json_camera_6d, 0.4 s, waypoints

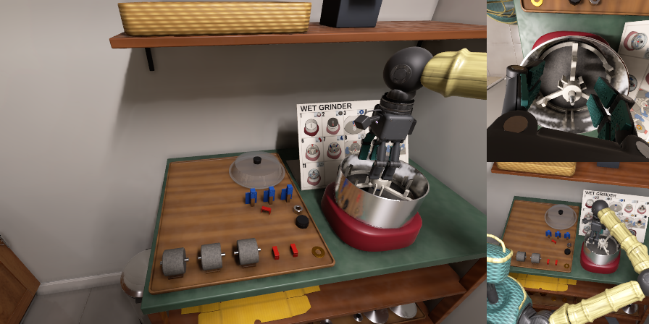R 336 6 614, 1 83 56, 11 -56 82, 76. Base. Head 8 34. Camera 566, 0 -83 -56
{"arm": {"position": [0.336, 0.006, 0.614], "rotation": [-0.994, -0.047, 0.095, 0.105, -0.557, 0.824], "gripper": 0.076}, "base": [0.000, 0.000, 0.000], "head": [0.138, 0.597]}

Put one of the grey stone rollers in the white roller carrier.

{"arm": {"position": [0.200, 0.045, 0.577], "rotation": [-1.000, 0.012, 0.007, 0.000, -0.506, 0.863], "gripper": 0.076}, "base": [0.000, 0.000, 0.000], "head": [0.136, 0.597]}
